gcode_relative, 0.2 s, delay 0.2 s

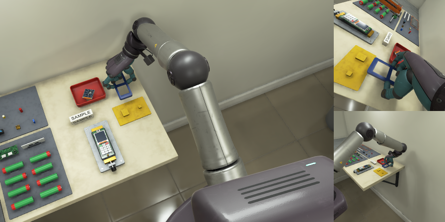R 634 -4 34, -14 4 -99, 21 98 1, 27, tips 16 19 107, 16 77 108, 7 45 62, -10 42 57, -22 41 52. Base. Camera -17 304 1089, 39 -31 -87, -58 -81 3

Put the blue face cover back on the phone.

G91 G1 X-29.4 Y32.6 Z0.0 A1.7 B-0.2 C0.4 S11.8
